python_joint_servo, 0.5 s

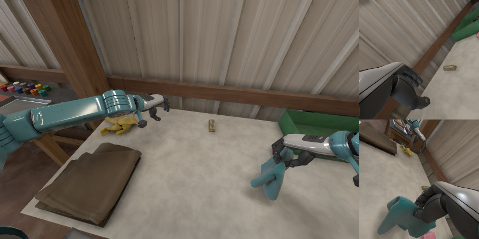R joints 46 48 -28 118 71 -82 -6, 460 -205 196, 0 0 -100, 62 79 0, 5, tips 11 40 123, 21 58 125, 5 62 125. L joints 65 64 -67 114 37 -41 46, 564 240 193, 35 -12 -93, -87 32 -37, 39, tips 15 -20 124, 21 -74 125, 4 -74 125. Torso joints 317. Base. Head 18 42. Camera 144 26 579, 71 23 -67, 31 -95 0
right.servo_j([0.794, 0.843, -0.497, 2.051, 1.247, -1.431, -0.097])
right.gripper.move(0.005)
right.move_thumb(0.011, 0.040, 0.123)
right.move_index(0.021, 0.058, 0.125)
right.move_middle(0.005, 0.062, 0.125)
left.servo_j([1.139, 1.113, -1.178, 1.998, 0.644, -0.716, 0.805])
left.gripper.move(0.039)
left.move_thumb(0.015, -0.020, 0.124)
left.move_index(0.021, -0.074, 0.125)
left.move_middle(0.004, -0.074, 0.125)
torso.move(0.317)
base.move(0.000, 0.000, 0.000)
head.move(0.314, 0.734)

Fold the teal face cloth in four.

right.servo_j([0.659, 0.991, -0.373, 2.081, 1.142, -1.345, 0.119])
right.gripper.move(0.000)
right.move_thumb(0.017, 0.056, 0.117)
right.move_index(0.020, 0.046, 0.121)
right.move_middle(0.005, 0.056, 0.123)
left.servo_j([1.139, 1.113, -1.178, 1.998, 0.643, -0.718, 0.805])
left.move_thumb(0.015, -0.020, 0.125)
head.move(0.312, 0.734)
